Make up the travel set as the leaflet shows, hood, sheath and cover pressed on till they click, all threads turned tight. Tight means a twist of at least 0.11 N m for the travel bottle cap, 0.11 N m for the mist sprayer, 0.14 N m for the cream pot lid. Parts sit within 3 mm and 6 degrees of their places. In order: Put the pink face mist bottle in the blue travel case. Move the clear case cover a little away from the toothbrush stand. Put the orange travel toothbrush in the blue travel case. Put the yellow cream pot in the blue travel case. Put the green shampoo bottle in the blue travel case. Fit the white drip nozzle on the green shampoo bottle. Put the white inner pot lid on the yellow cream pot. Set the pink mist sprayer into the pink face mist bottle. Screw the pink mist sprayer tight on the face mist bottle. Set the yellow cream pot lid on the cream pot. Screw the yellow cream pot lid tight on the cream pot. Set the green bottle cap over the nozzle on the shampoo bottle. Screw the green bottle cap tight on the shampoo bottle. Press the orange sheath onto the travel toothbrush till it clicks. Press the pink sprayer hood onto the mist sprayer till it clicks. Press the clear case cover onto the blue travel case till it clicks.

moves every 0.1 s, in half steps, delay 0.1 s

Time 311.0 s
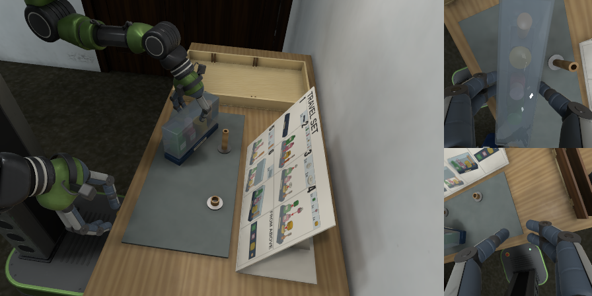C545 R450626326542591506466521408026t500478646i512521647m488521646e355589361 L483644426505599513584503446055t500536645i512464647m488465647e385591459

L497514500
L497512500
hold
hold
hold
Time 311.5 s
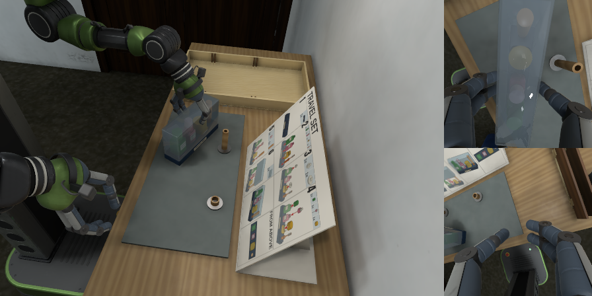C545 R450626326542591506466521408026t500478646i512521647m488521646e355589361 L483646426505599513584503446055t500536645i512464647m488465647e385591459

L499504502t500481496i500516497m500516497
L499508502t500471491i500524494m500524494
L499512502t500470491i500525494m500525494
L499516502t500470490i500526493m500526493
L497520500
L496524502
L496524502
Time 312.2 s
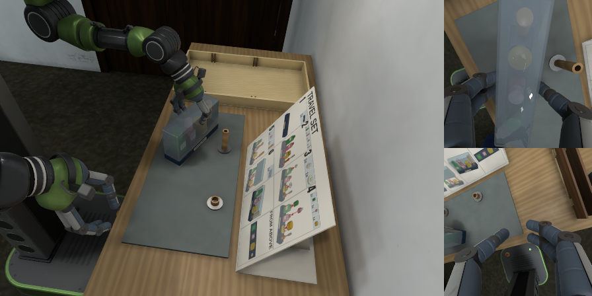C545 R450626326542591506466521408026t500478646i512521647m488521646e355589361 L484646426506599513584502447054t500535644i512464646m488464646e385590459

hold
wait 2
L496512502t500485497i500513498m500513498
L496504502t500501500i500501500m500501500
L496502502t500501500i500499500m500499500
Lt500502500i500498500m500498500
